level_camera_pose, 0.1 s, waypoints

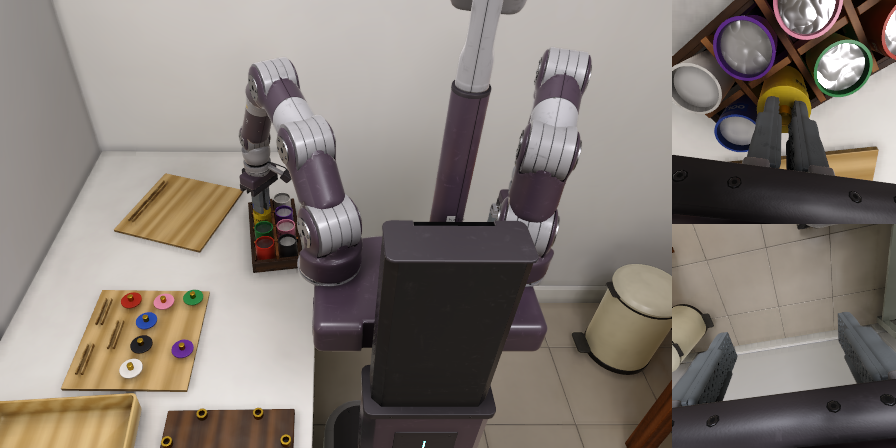R 457 959 1045, 0 100 0, -100 0 -1, 94. L -192 979 1162, 0 100 -1, -59 -1 -81, 12. Base. Camera 1072, 1 67 74, 100 -1 0
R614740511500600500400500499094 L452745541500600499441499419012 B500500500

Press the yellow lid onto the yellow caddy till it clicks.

L452746541501600499441500419000
